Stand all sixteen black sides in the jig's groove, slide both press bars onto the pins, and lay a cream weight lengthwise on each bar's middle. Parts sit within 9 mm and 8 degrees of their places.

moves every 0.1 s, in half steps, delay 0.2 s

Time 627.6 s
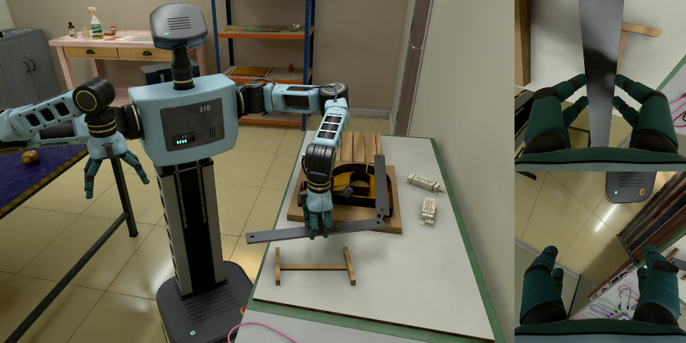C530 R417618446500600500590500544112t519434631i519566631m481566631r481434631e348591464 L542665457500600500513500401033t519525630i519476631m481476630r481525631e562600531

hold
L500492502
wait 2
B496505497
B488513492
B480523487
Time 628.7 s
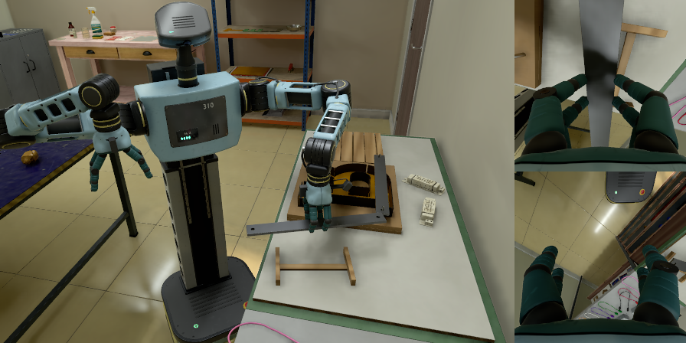C530 R418618461500600500592500540112t519434631i519566631m481566631r481434631e350591485 L543664465500600500508500400033t519525630i519476631m481476630r481525631e568599541

L500496500 B458549472
B458548472
B461545474
B465541476
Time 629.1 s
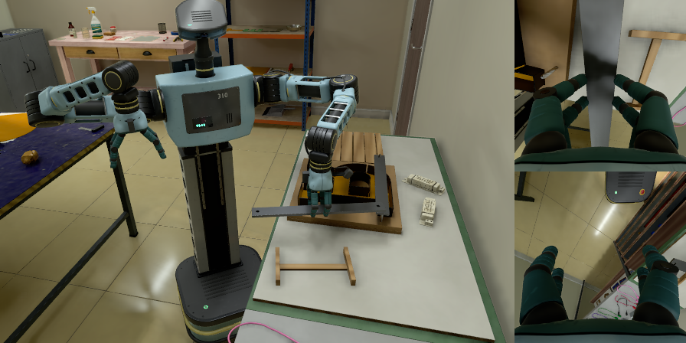C530 R422618488500600500595500532112t519434631i519566631m481566631r481434631e356591518 L547664482500600500500500400033t519525630i519476631m481476630r481525631e577600555

B470535480
B476527484
B484518489
B492509495
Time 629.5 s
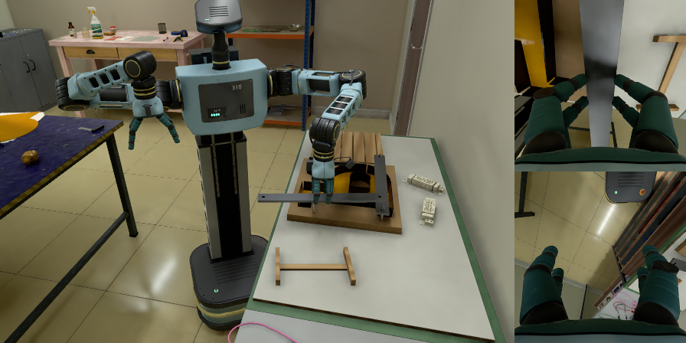C530 R427618510500600500597500526112t519434631i519566631m481566631r481434631e362591542 L552664496500600500493500400033t519525630i519476631m481476630r481525631e585600565

hold
hold
hold
hold
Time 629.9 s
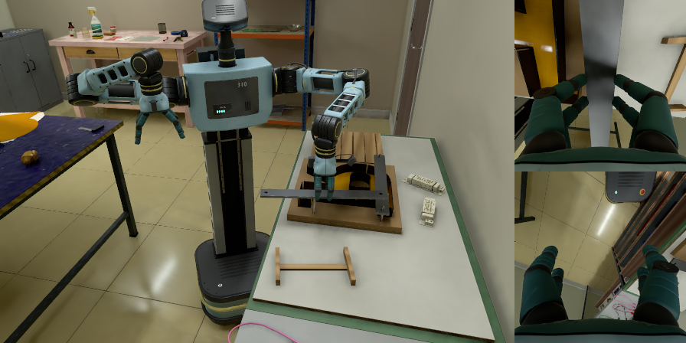C530 R428618514500600500597500524112t519434631i519566631m481566631r481434631e363591545 L552664498500600500492500400033t519525630i519476631m481476630r481525631e587600566

hold
Lt500472488m500543475
hold
hold
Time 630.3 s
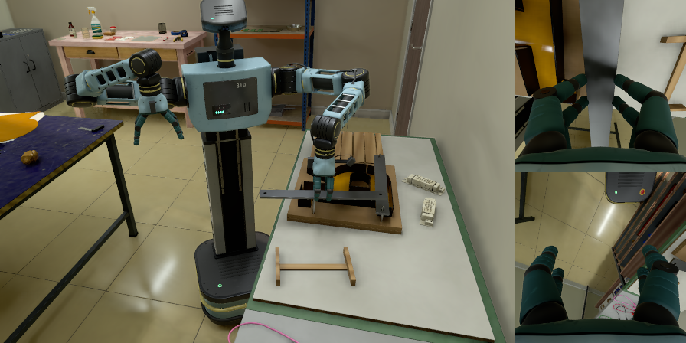C530 R428618514500600500597500524112t519434631i519566631m481566631r481434631e363591545 L552664498500600500492500400033t519525630i519476631m481476630r481525631e587600567

L500492506500498500500
L499492512500494500500
L501492518500488500500
L501492522500484500500
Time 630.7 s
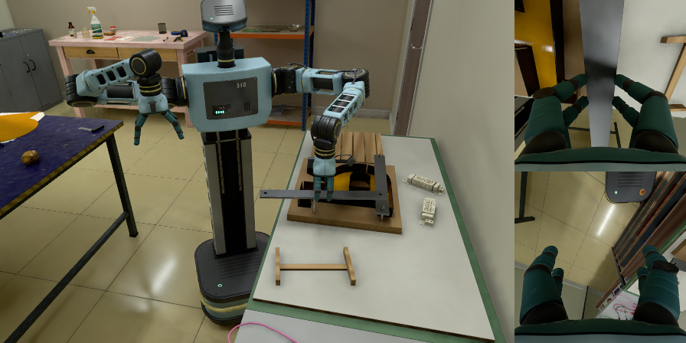C530 R428618514500600500597500524112t519434631i519566631m481566631r481434631e363591545 L552664498500600500492500400033t519525630i519476631m481476630r481525631e587600567

L503492528500478500500
L502492536500472500500
L504492544500466500500
L506492548500462500500
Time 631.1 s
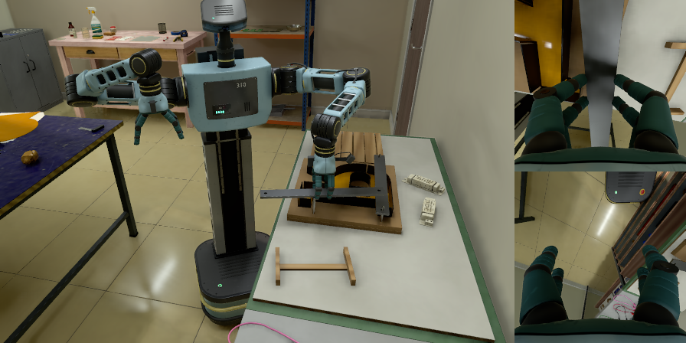C530 R428618514500600500597500524112t519434631i519566631m481566631r481434631e363591545 L552664502500600500502500400033t519525630i519476631m481476630r481525631e589599570

L506492550500460500500
L506494550500460500500
L504494550500460500500
L504494550502460500500
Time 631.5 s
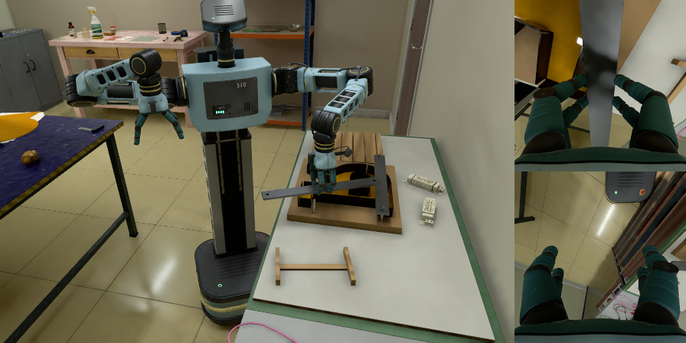C530 R428618514500600500597500524112t519434631i519566631m481566631r481434631e363591545 L553664509500600500523500403033t519525630i519476631m481476630r481525631e593599576

L504492550502460500500
L506492550502460500500
L506492550500460500500
L504492550500460500500
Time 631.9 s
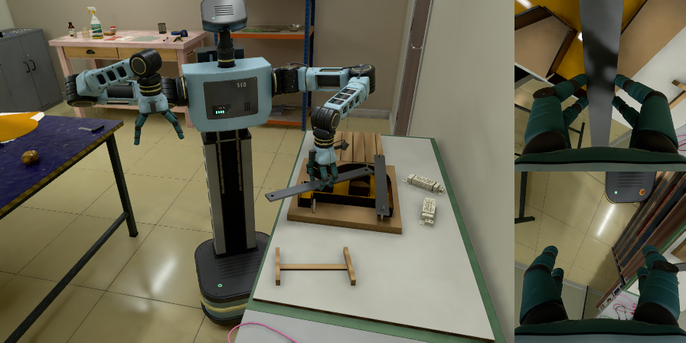C530 R428618514500600500597500524112t519434631i519566631m481566631r481434631e363591545 L554664517500600500544500410033t519525630i519476631m481476630r481525631e596600582

L504494550500460500500
L504494550500460500500
L504494550500460500500
L504492550502460500500
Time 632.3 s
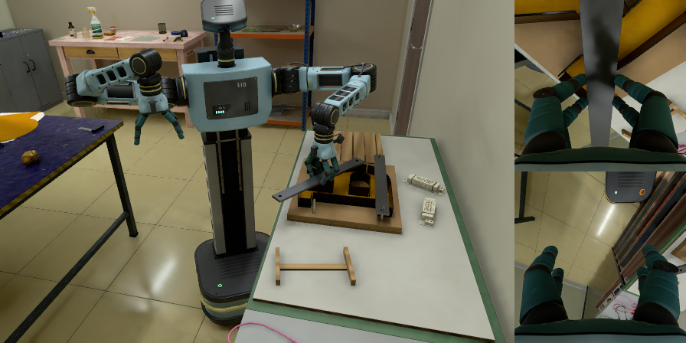C530 R428618514500600500597500524112t519434631i519566631m481566631r481434631e363591545 L555664525500600500563500423033t519525630i519476631m481476630r481525631e599601588

L504494550502460500500
L506494548502460500500
L506496548500460500500
L504496550500460500500
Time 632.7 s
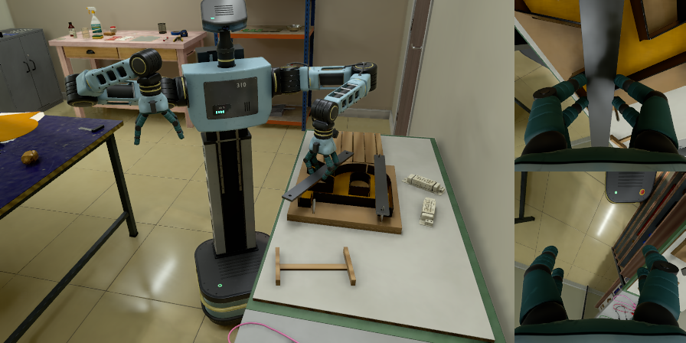C530 R428618514500600500597500524112t519434631i519566631m481566631r481434631e363591545 L556664532500600500579500439033t519525630i519476631m481476630r481525631e601602595

L504498550500460500500
L504500548500462500500
L504502544502466500500
L502504538502470500500
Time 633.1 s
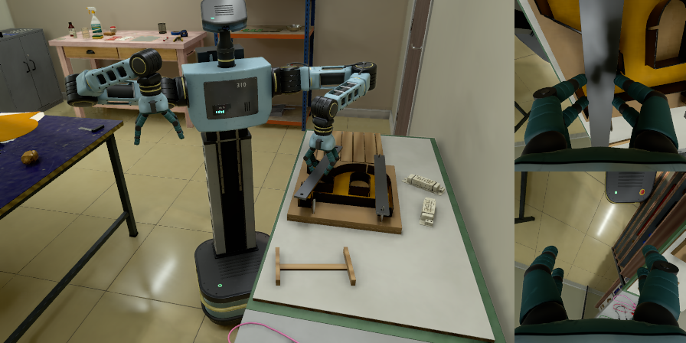C530 R428618514500600500597500524112t519434631i519566631m481566631r481434631e363591545 L557664540500600500591500459033t519525630i519476631m481476630r481525631e602604603

L501506528502478500500
L499510518500486500500
L500508510
L498504506
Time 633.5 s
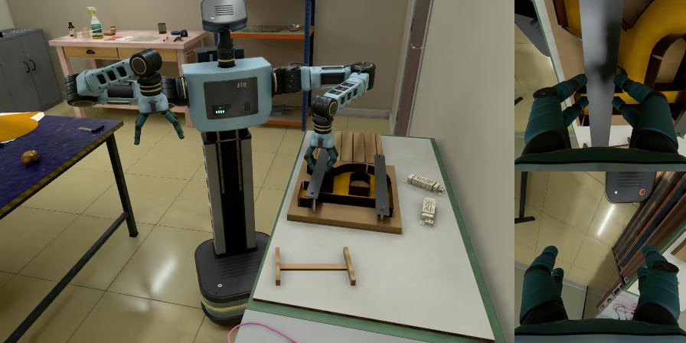C530 R428618514500600500597500524112t519434631i519566631m481566631r481434631e363591545 L558666546500600500596500474033t519525630i519476631m481476630r481525631e603605607

L498500504
hold
hold
hold
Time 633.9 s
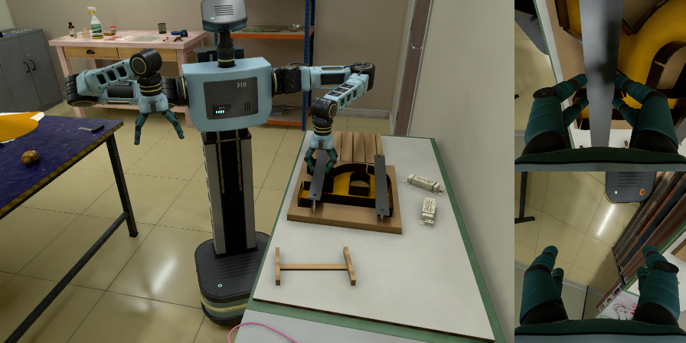C530 R428618514500600500597500524112t519434631i519566631m481566631r481434631e363591545 L558668546500600500597500475033t519525630i519476631m481476630r481525631e603605608

hold
Lt500472489i500544473
hold
L498492502
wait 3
L498494504
L498498504
L498502504
L498506502
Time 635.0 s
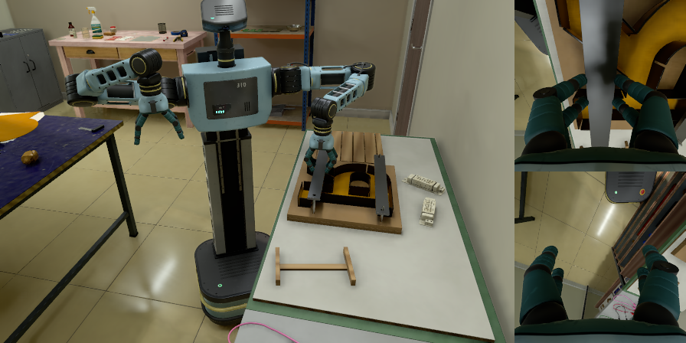C530 R428618514500600500597500524112t519434631i519566631m481566631r481434631e363591545 L558668546500600500597500475033t519525630i519476631m481476630r481525631e603605608

L498508502
L498508502
L498508502
L498508502
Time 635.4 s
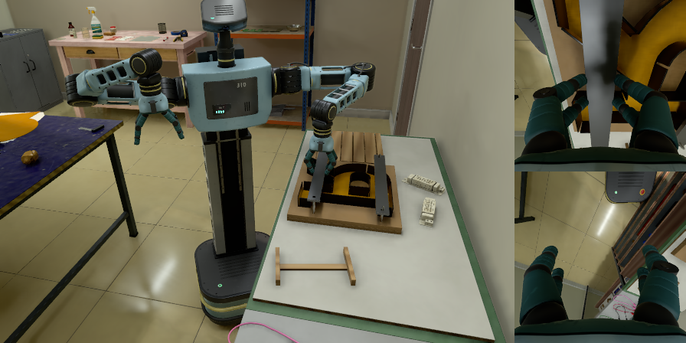C530 R428618514500600500597500524112t519434631i519566631m481566631r481434631e363591545 L558671546500600500597500475033t519525630i519476631m481476630r481525631e603606608

L498508502
L498508502
L498508502
L498508502e498498494
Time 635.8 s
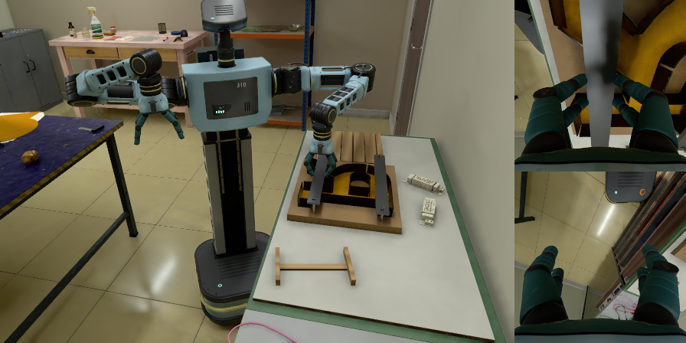C530 R428618514500600500597500524112t519434631i519566631m481566631r481434631e363591545 L558673546500600500597500475033t519525630i519476631m481476630r481525631e603606607

L498506504e498496494
Le498496496
hold
hold
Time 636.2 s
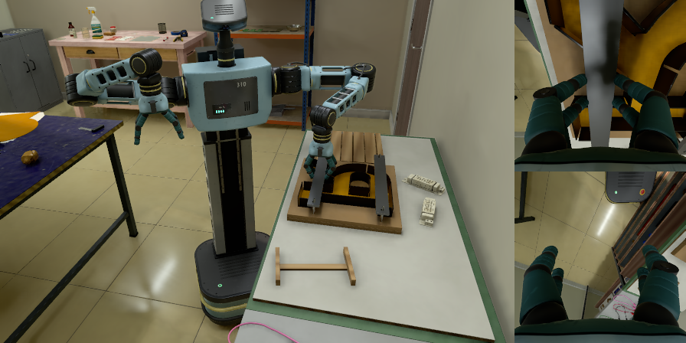C530 R428618514500600500597500524112t519434631i519566631m481566631r481434631e363590545 L557675546500600500597500475033t519525630i519476631m481476630r481525631e603606607

hold
L500500502t500486496i500525490m500524491r500475491
Lt500501500i500501500m500501500r500501500
Lt500502500i500498500m500498500r500502500
Lt500504500i500496500m500496500r500504500
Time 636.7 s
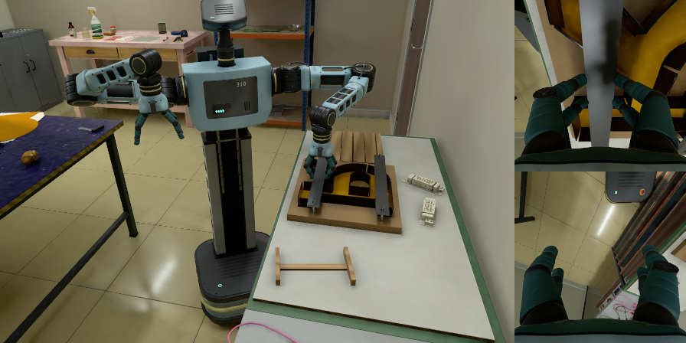C530 R428618514500600500597500524112t519434631i519566631m481566631r481434631e363590545 L557675547500600500597500475035t519526630i519475631m481475631r481526631e603606606

Lt500504501i500496500m500496500r500503500
Lt500503500
hold
Lt500502500
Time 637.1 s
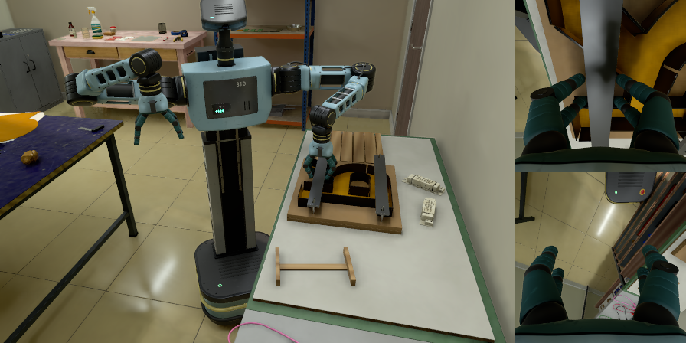C530 R428618514500600500597500524112t519434631i519566631m481566631r481434631e363590545 L557675546500600500597500475042t519529630i519471631m481471631r481530631e603606607

Lt500502500
hold
L500496502t500505501i500496500m500497500r500503500
L500486502t500506501m500496500r500504500
L498468502t500507501i500495500m500495500r500505500
L498446502t500501501
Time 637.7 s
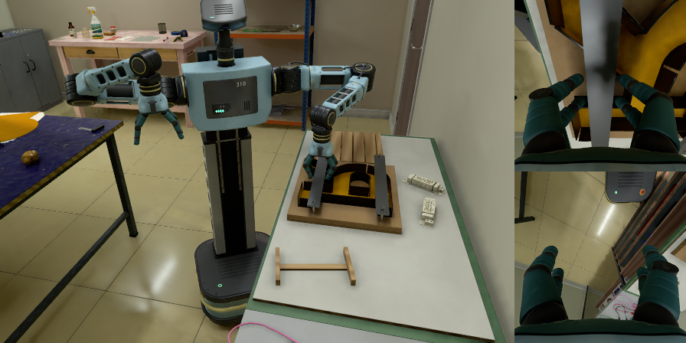C530 R428618514500600500597500524112t519434631i519566631m481566631r481434631e363590545 L558675546500600500597500475050t519534631i519468631m481469631r481532631e603606607

L510428502500496500500r500502500
L530416505500488500500
L564422509500478500500
L598438510500466500500
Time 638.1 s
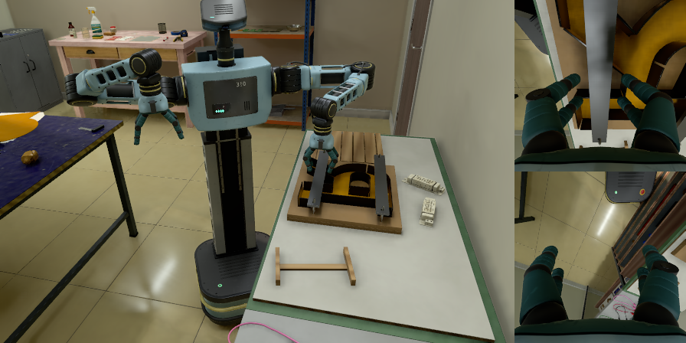C530 R428618514500600500597500524112t519434631i519566631m481566631r481434631e363590545 L559665546500600500597500478054t519535631i519465631m481465631r481535631e603605609

L626460514500458500500
L641480514502452500500
L649492517502450498500e491520556
L651498515502450498500e490518542
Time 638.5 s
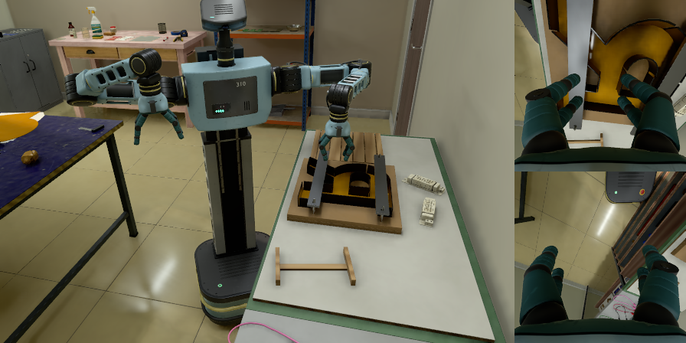C530 R428618514500600500597500524112t519434631i519566631m481566631r481434631e363590545 L576656548499600500600501498054t519535631i519465631m481465631r481535631e602606620

L653498517500448498500e491516530
L653498515500448498500e493508518
L651500517500448498500e498502506
L651500517500448496500e500498494
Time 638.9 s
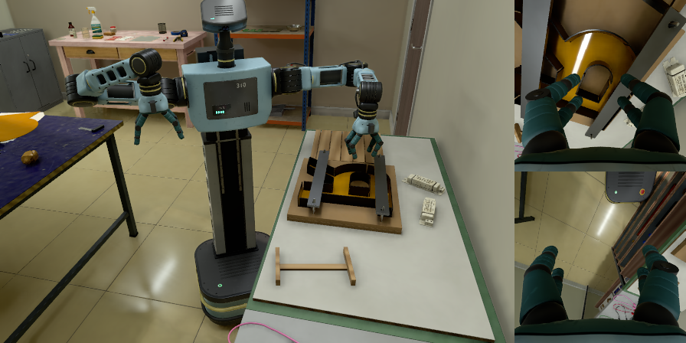C530 R428618514500600500597500524112t519434631i519566631m481566631r481434631e363591545 L601656550499600500597501526054t519535631i519465631m481465631r481535631e601609626

L649500517500450496500e503496484
L647500517500450496500
L638500514500454498500
L622500513500458496500
